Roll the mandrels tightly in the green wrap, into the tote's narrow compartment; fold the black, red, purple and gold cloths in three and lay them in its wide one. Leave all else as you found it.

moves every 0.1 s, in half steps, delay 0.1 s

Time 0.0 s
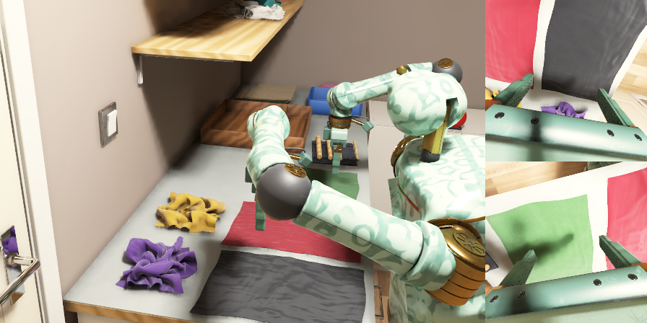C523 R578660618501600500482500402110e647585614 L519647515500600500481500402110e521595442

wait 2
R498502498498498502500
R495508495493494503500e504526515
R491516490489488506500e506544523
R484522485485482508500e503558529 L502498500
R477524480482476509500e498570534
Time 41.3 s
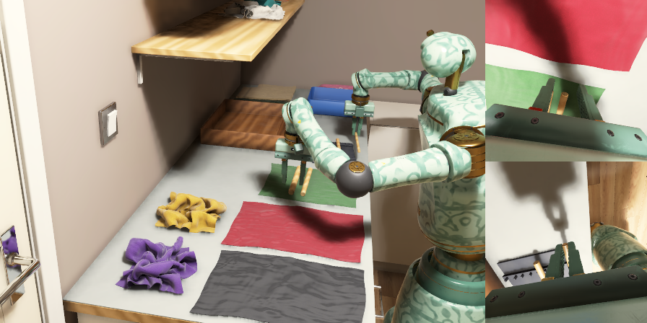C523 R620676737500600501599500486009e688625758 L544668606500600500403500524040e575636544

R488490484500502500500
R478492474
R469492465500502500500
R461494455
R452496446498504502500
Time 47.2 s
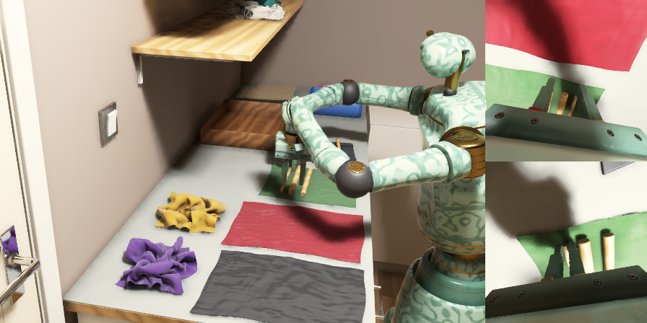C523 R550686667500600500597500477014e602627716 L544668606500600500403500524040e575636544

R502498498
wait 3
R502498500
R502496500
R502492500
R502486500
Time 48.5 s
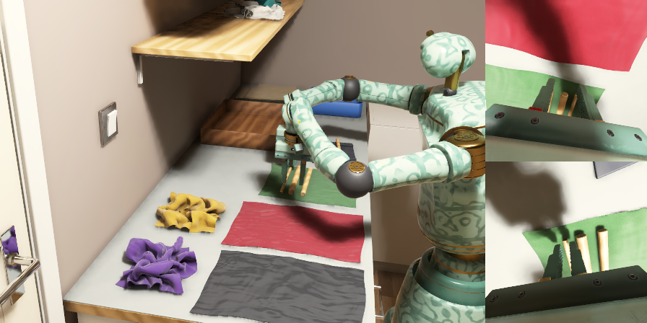C523 R550680667500600500597500477014e602624716 L544668606500600500403500524040e575636544

hold
hold
hold
R509490510500500500503
R517482521500500500504
R525476532
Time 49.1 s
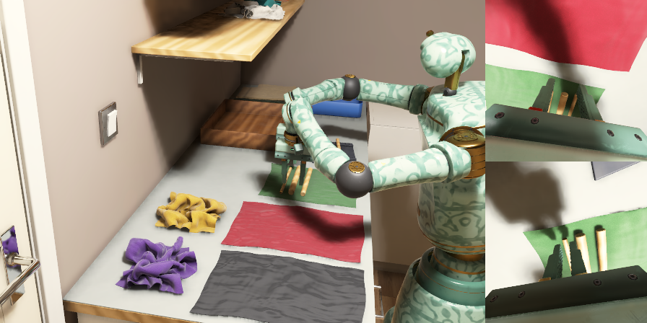C523 R550678667500600499597500477017e603623717 L544668606500600500403500524040e575636544

R530474537
R536478540
R538484541500500500503
R542492541
R548496542500498500500
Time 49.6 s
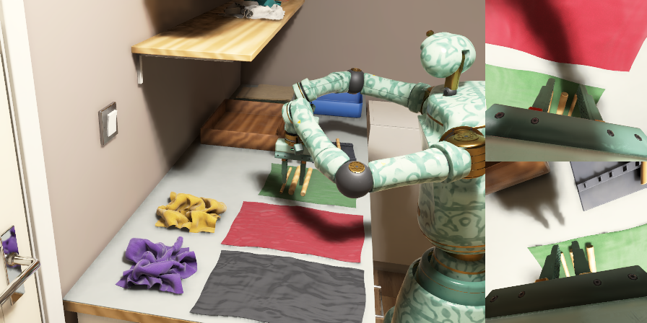C523 R558673677500600499597500477021e610619728 L544668606500600500403500524040e575636544

R556498544500496500500
R562498545500494498500
R568500546502492498500
R571500546502492498503
R571500546500492500500
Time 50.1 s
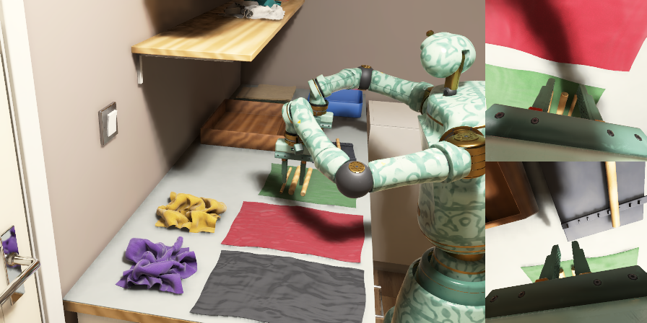C523 R574672689499600500598500481021e623619742 L544668606500600500403500524040e575636544

R570500546500492500500
R564502543500494498500
R558502540502494498500
R549500534
R540502531500496498503
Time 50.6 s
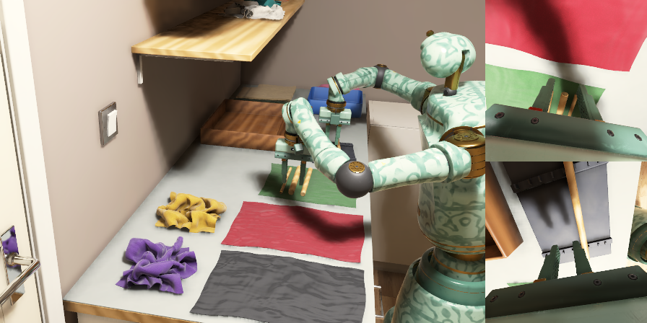C523 R591673700499600500599501487024e641621753 L544668606500600500403500524040e575636544

R528508529
R520514526
R515518521
R512522514
R507522507
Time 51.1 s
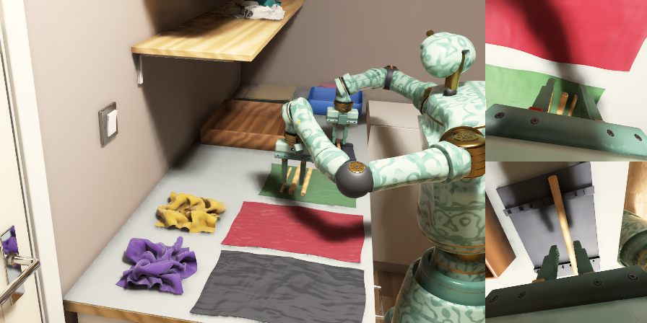C523 R598675707500600500599500489027e651623757 L544668606500600500403500524040e575636544

R502520502
R500518500
R500514500
R502512500
R502510500
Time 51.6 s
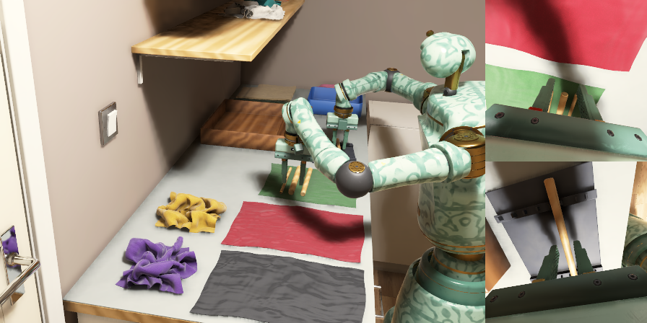C523 R599681708500600500599500489027e652625757 L544668606500600500403500524040e575636544

hold
hold
hold
R500498498500500500496
hold
R500498500500500500496
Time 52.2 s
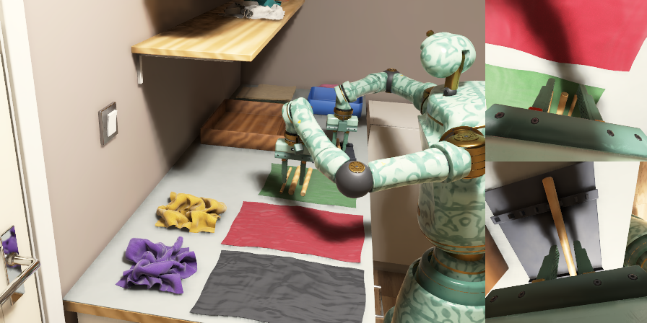C523 R599682708500600500599500489025e652626757 L544668606500600500403500524040e575636544

R502498500500500500496
R502500500500500500496
R502500500500500500496
R500500500500500500496
R500498500500500500496
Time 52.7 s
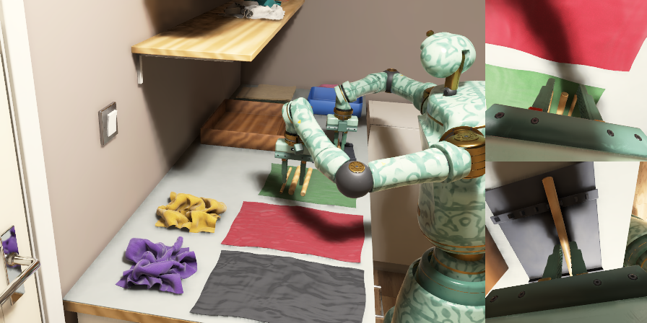C523 R599682708500600500599500489015e652626757 L544668606500600500403500524040e575636544

R500498498500500500497
R502498498500500502497
hold
R502500500500500500497
R500500500
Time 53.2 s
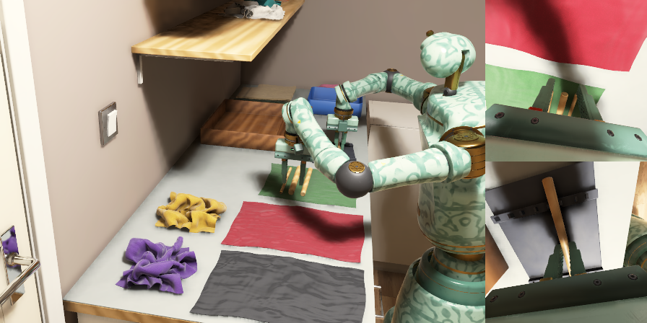C523 R599682708499600500599501489012e652626757 L544668606500600500403500524040e575636544

hold
hold
R500488500
R500476498
R500466498
